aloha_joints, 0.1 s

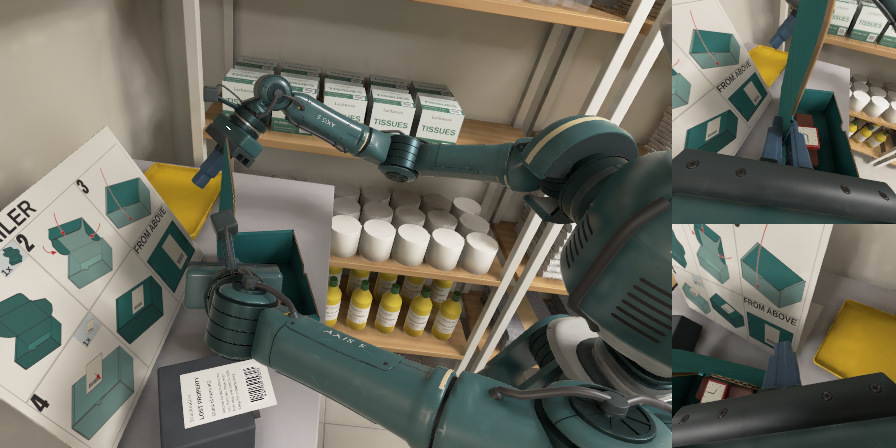R joints 59 43 -25 67 -113 76 -24, 665 -377 177, 62 32 -72, 46 -89 0, 0. L joints 93 3 -107 47 -15 43 -83, 611 -145 173, 9 -89 -46, -99 -4 -11, 7. Torso joints 415. Base. Camera 595 320 590, -22 -78 -58, -97 18 13
[1.618, 0.044, -1.875, 0.813, -0.258, 0.747, -1.448, 0.06, 1.038, 0.748, -0.434, 1.166, -1.966, 1.321, -0.427, 0.00, 0.415, 0.000, 0.000, 0.000]

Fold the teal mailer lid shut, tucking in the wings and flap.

[1.617, 0.046, -1.874, 0.815, -0.258, 0.743, -1.451, 0.00, 0.936, 0.808, -0.374, 1.293, -1.949, 1.332, -0.389, 0.00, 0.415, 0.000, 0.000, 0.000]
